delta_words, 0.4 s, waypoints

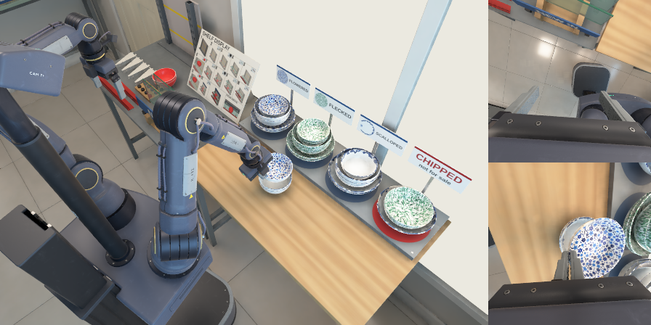R 16 964 722, 23 95 21, 71 -31 63, 4. L -492 701 906, 0 100 0, 83 0 -56, 110. Base. Camera 1084, -4 78 63, 100 5 0

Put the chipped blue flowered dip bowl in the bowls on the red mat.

R right 19 up 37 near 7 cw 1 tipright 1 close 4 L right 0 tipaway 0 B500500500
